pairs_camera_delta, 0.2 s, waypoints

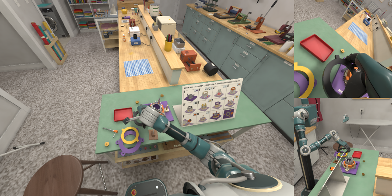R -32 125 684, -1 62 79, -25 -76 60, 96, tips 14 -14 121, 21 111 121, 4 110 124, -12 106 122, -28 103 103. Base. Head -10 50. Camera 730, 0 -64 -77

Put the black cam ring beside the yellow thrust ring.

position x=-41 y=+57 z=-1 rotation rx=-0.2 ry=+0.9 rz=+0.8 grip=-1 thumb thumb_x=-1 thumb_y=+17 thumb_z=+3 index index_x=+0 index_y=-11 index_z=+3 middle middle_x=+1 middle_y=-12 middle_z=+1 ring ring_x=+0 ring_y=-5 ring_z=+1 | base forward=+0 left=+0 turn_left=+0.0
